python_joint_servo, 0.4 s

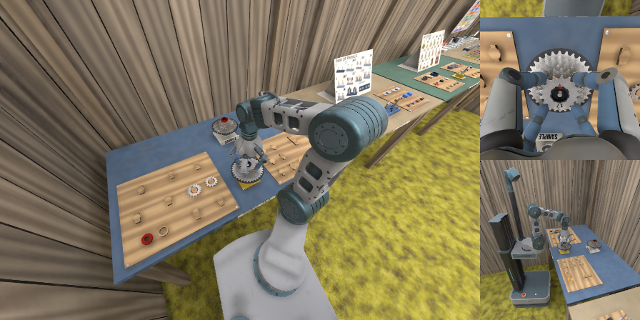R joints 42 -60 -8 127 1 61 -39, 438 -27 113, 0 0 -100, 55 84 0, 67, tips 0 -43 157, 43 0 157, 0 43 157, -43 0 157. Torso joints 550. Base. Camera 14 140 672, 62 -19 -76, -30 -95 0
arm.servo_j([0.726, -1.050, -0.144, 2.215, 0.010, 1.070, -0.679])
arm.gripper.move(0.067)
arm.move_thumb(0.000, -0.043, 0.157)
arm.move_index(0.043, 0.000, 0.157)
arm.move_middle(0.000, 0.043, 0.157)
arm.move_ring(-0.043, 0.000, 0.157)
torso.move(0.550)
base.move(0.000, 0.000, 0.000)

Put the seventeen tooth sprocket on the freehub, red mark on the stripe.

arm.servo_j([0.726, -1.049, -0.138, 2.224, 0.009, 1.055, -0.679])
arm.gripper.move(0.052)
arm.move_thumb(0.000, -0.040, 0.157)
arm.move_index(0.037, 0.000, 0.156)
arm.move_middle(0.000, 0.037, 0.156)
arm.move_ring(-0.038, 0.000, 0.156)
